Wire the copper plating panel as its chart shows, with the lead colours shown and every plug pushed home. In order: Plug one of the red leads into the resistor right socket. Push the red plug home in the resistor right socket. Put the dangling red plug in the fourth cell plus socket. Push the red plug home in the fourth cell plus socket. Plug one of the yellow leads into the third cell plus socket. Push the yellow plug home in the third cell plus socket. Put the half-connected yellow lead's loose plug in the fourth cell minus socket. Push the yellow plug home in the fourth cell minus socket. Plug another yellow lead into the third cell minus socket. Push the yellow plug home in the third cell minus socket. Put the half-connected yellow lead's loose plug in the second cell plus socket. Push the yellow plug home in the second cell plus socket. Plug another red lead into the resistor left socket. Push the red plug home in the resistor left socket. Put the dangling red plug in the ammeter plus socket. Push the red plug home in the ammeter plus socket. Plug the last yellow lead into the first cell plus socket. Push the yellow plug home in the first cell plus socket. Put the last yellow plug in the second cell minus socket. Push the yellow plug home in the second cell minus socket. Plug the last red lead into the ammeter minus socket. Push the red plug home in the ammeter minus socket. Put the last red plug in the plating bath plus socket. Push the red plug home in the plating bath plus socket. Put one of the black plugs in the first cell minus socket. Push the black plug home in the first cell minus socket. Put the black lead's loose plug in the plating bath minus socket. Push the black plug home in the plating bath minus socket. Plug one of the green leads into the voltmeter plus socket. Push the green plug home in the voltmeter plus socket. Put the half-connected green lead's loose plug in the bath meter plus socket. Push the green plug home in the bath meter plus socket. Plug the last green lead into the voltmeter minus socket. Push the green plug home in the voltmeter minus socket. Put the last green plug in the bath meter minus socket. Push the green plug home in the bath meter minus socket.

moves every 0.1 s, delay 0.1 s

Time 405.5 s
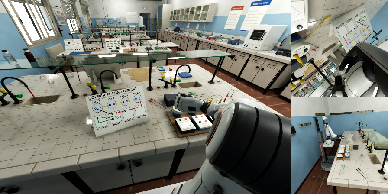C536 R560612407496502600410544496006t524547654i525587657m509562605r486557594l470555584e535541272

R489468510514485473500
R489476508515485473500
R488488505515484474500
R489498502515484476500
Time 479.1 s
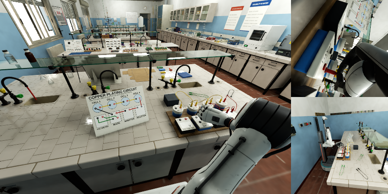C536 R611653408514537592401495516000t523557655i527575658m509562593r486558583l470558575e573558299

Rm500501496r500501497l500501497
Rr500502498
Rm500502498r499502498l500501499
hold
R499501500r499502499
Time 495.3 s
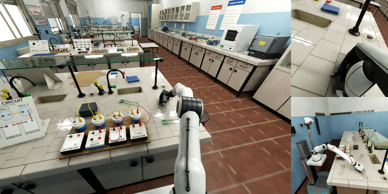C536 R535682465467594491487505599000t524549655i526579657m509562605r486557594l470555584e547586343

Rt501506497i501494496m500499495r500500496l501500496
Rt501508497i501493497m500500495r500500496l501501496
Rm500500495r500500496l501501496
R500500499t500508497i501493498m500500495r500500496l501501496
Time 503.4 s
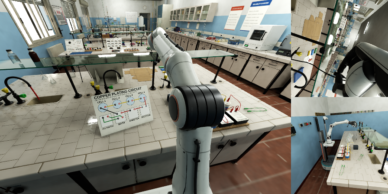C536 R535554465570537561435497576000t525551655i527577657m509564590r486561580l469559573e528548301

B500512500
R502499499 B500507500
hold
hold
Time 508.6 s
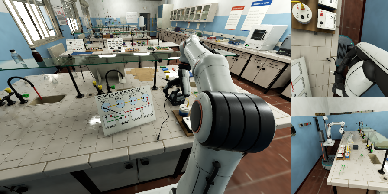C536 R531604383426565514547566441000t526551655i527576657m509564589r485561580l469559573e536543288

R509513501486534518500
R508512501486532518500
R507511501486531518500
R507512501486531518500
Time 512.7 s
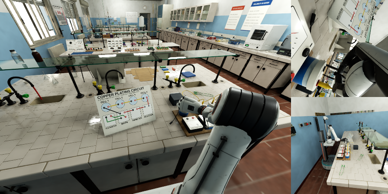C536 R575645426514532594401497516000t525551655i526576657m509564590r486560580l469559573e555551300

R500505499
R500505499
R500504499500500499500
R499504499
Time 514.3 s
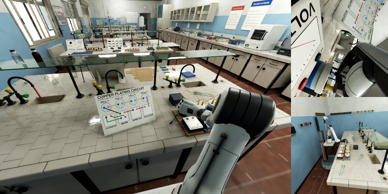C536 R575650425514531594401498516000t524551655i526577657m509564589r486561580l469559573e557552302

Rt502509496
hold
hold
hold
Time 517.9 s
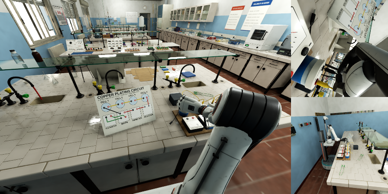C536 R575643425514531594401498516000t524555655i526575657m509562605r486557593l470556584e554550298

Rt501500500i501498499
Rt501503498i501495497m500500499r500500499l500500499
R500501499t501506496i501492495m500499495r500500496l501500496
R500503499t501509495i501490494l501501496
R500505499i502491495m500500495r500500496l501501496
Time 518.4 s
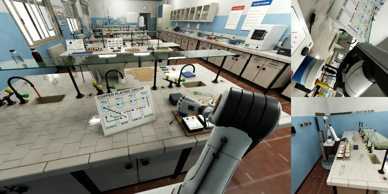C536 R576643425514531594401498516000t524557654i527574657m509561602r486557591l470556582e554550299

R499506499m500500495r500500496l501501496
R499507499r500501496
R499509499m500500496r500501496l500501497
R499510499m500500496r500501496l500501497
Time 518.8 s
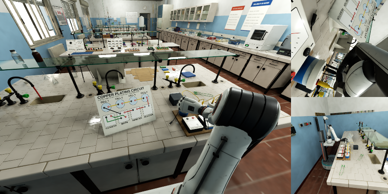C536 R576644425514531594401498516000t524557654i527574657m509561596r486557585l470557577e555550300

R499511499m500500496r499501496l500501497
R499512499m500501496r499501497l500501497
R499511499r499502498
R499513498m500502498r500502498
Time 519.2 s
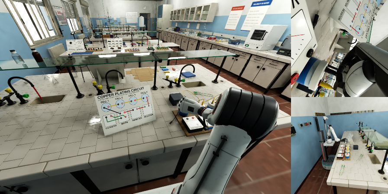C536 R576646426514531594401498516000t524557654i527574657m510562591r486558581l469559573e556551301

R499515498
R499517498m500501499r500502499
R500500501500500500500
hold
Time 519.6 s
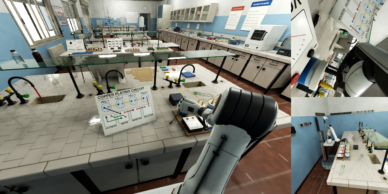C536 R576645426514530594401497516000t524557654i527574657m510564589r486561580l469559573e555551301

hold
hold
hold
R500502499
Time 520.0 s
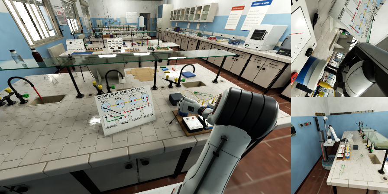C536 R576645426514530594401497516000t524557654i527574657m510564589r486561580l469559573e555551300

hold
R500502499
hold
hold
R500499500
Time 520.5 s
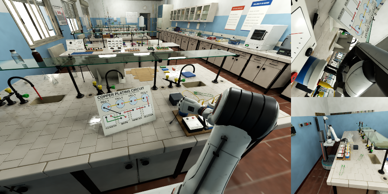C536 R576645426514530594401497516000t524557654i527574657m510564589r486561580l469559573e555550300

hold
hold
R500501499
R500499499
hold
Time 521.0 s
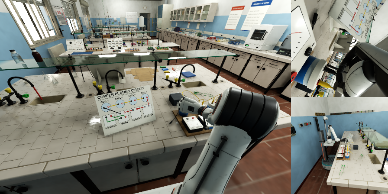C536 R576645426514530594401497516000t524557654i527574657m510564589r486561580l469559573e555550300

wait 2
Rt501508496
Rt501503498i500497497m500499504r500499502l501499502
Rt500495500i499507499m499497510r500498505l501498504
Rt500490501i498512500m499497511r500497511l501497509
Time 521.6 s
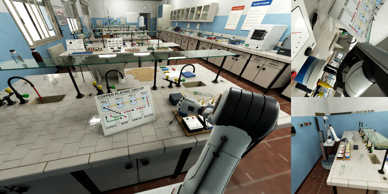C536 R576644426514530594401498516000t524556654i527575656m509562594r486559582l470558575e555550300

Rt500490501i498512501m499500511r500498507l500498506
hold
Ri500502500m500500503r500500503l500500503
Rm500500502
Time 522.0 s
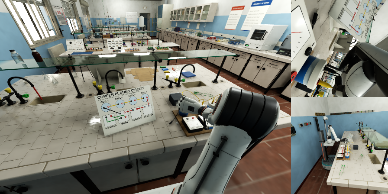C536 R576644426514530594401498516006t524547655i525587657m509561604r486557590l469556582e555550300

R499500498r500500503
R498500491r500500502l501500502
R497498482
R496493469
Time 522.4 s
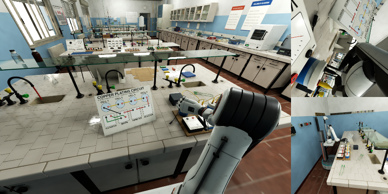C536 R575645422514530594401498516006t524546655i525587657m509561606r486557594l470555585e554549297

R494486460500499498500
R491474457503496493500
R490466463506493487500
R491470483509490479500
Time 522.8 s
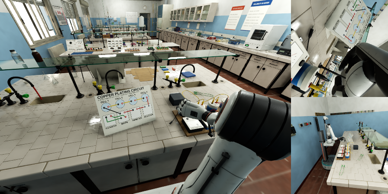C536 R572634405512524596401507511006t524546655i525587657m509561606r486557594l470555585e545543282

R493478503512487473500
R494485513514484471500
R493486513515484471500
R492487512516484472500
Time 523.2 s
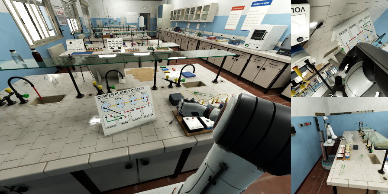C536 R567624409492498600415552495006t524546655i525587657m509561606r486558594l470555585e544543281

R490487510516484472500
R489489509516484473500
R488489508516483473500
R488490507516483474500
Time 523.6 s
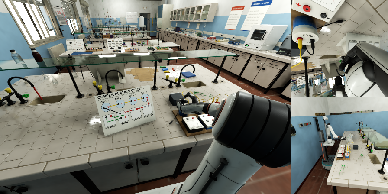C536 R562619412466484593442581493006t524546655i525587657m509561606r486558594l470555585e545543284

R487490506517483475500
R485491504518483475500
R485492503518482475500
R486494502517482476500
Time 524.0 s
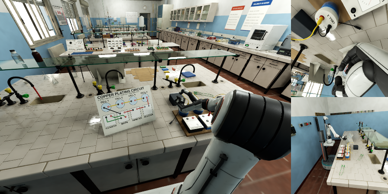C536 R553615413432480571481598509006t524546655i525587657m509561606r486558594l470555585e546544287

R486496501517481476500
R486497499518481476500
R487497498519480477500
R487499497519480477500
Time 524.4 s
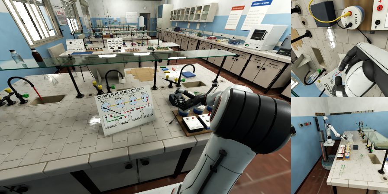C536 R546615412409493542509593536006t524546655i525587657m509561606r486558594l470555585e547545290

R488501497518480478500
R490502496518479478500
R491503496518478478500
R493504495518478479500
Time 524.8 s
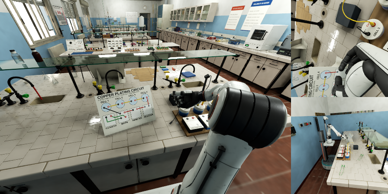C536 R541617409402515515521576561006t524546655i525587657m509561606r486558594l470555585e547546293

R494505495518478480500
R496506495518477480500
R498506495518476480500
R500507495518476481500
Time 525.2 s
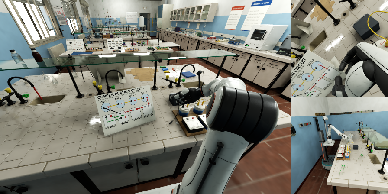C536 R540622406411544489513549586006t524546655i525587657m509561606r486558594l470555585e548547296

R502507496518476481500
R504507497517476481500
R506507498517475482500
R507507500517474482500
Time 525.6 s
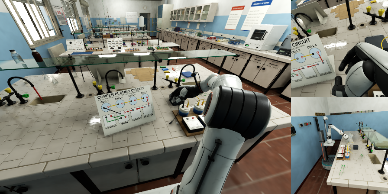C536 R543627404435571475489524596006t524546655i525587657m509561606r486558594l470555585e548548299

R509507501517474482500
R510506502516474482500
R512506503515474483500
R512507505515473483500
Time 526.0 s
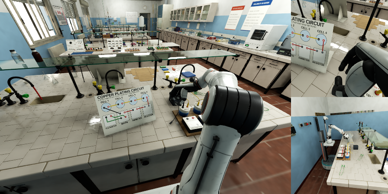C536 R550631405468591475454508589006t524546655i525587657m509561606r486558594l470555585e547549302

R513513506515474484500
R512530507512478486500
R509547506508484490500
R504553503504491495500
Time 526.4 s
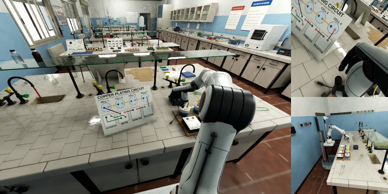C536 R556645409494599486428506570006t524546655i525587657m509561606r486558594l470555585e548552307

R501546500
R500537498
R500527497
R500513498
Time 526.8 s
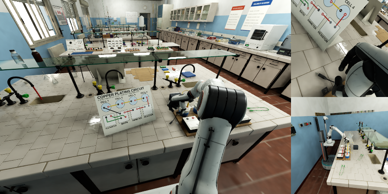C536 R557663409496599487427506568006t524546655i525587657m509561606r486558594l470555585e550555311

hold
R499498499501500499500
hold
hold
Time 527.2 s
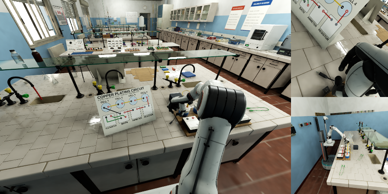C536 R557663409496599487427506568006t524546655i525587657m509561606r486558594l470555585e550555311

hold
hold
R501499499
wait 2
R499500498
R496509495500501501500
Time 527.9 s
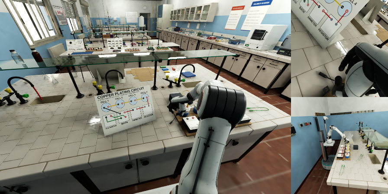C536 R557663409496599488427506568006t524546655i525587657m509561606r486558594l470555585e550555311

R492519492500503501500
R490527489500504501500
R489529488500504501500
R491526489500503501500
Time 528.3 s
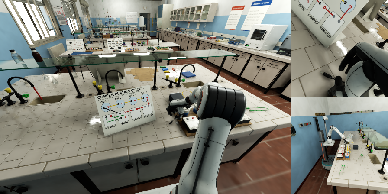C536 R553674405494599487431505572006t524546655i525587657m509561606r486558594l470555585e550555311

R494521491500502501500
R497514494
R498509496500501500500
R499504497
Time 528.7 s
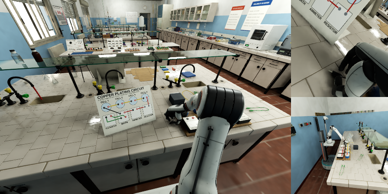C536 R551681402493599487432505573006t524546655i525587657m509561606r486558594l470555585e550556313

hold
R500499499
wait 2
R500501499
R500502499
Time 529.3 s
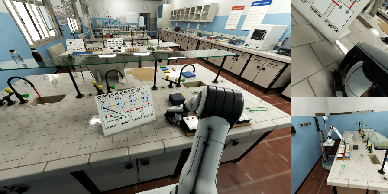C536 R551682402493599487432505573006t524546655i525587657m509561606r486558594l470555585e550556313

R500499499
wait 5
Ri499499500
Rt500505500i500495500
hold
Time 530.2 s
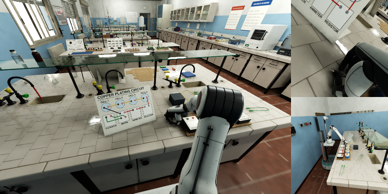C536 R551682402493599487432505573005t524547655i525586657m509561606r486558594l470555585e550556313

Rt500504500i501495500
Rt500503500i501495500
Rt500503500i500495500
Rt500499499i500499499
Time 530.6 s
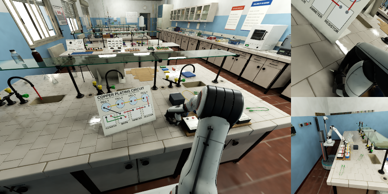C536 R551682402493599487432505573000t524551655i526581657m509561606r486557594l470555585e550556313

R500500499t501502498i501497498m500501498r500500498l500500498
Rt501506496i501494496m500499495r500500496l500500496
R500500499t501508496i501492496m500500495r500500496l501500496
R500500499m500500495r500500496l501501496
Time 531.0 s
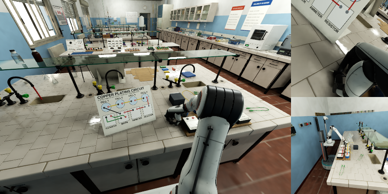C536 R551682402493599487432505573000t524552654i526579656m509561602r486557591l470556582e550556313

R500501499t501508497i501493497m500500495r500500496l501501496
Rm500500496r500500496
R500501499m500500496r500501496l500501497
Rm500500496r499501496l500501497
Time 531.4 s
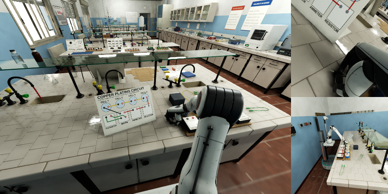C536 R551682402493599487432505573000t524552654i526579656m509562596r486558585l470557577e550556313

Rm500500496r499501496l500501497
Rm500501496r499501496l500501497
R500500499
Rm500502498r500502498l500501498
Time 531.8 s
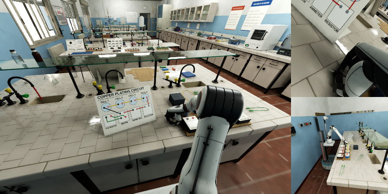C536 R551682402493599487432505573000t524552654i526579656m509562590r486559581l469558573e550556313

hold
hold
R499493499500501500500
R499485500499502500500
R497473500498505500500
